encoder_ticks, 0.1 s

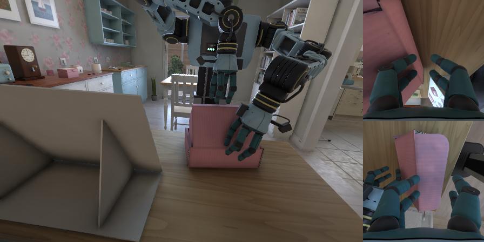R joints 114 19 -116 107 102 -66 -106, 428 -26 196, 10 1 -99, -99 -12 -10, 62, tips 19 -14 131, 19 64 131, -19 64 131, -19 -15 132. L joints 68 13 -77 59 84 -73 -143, 557 5 86, -3 -34 -94, 100 -8 0, 26, tips 19 21 131, 19 -21 131, -19 -21 131, -19 21 131. Torso joints 757. Base. Camera 958 -128 323, -92 -4 -38, -7 100 5
3348,2269,728,3264,3209,1298,845,62,19,-14,131,19,64,131,-19,64,131,-19,-15,132,2821,2198,1176,2718,2999,1215,416,26,19,21,131,19,-21,131,-19,-21,131,-19,21,131,757,0,0,2048

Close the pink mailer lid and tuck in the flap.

3339,2259,727,3242,3212,1295,833,62,19,-14,131,19,63,131,-19,64,131,-19,-13,131,2821,2198,1176,2718,3000,1215,416,26,19,21,131,19,-20,131,-19,-21,131,-19,21,131,757,0,0,2048
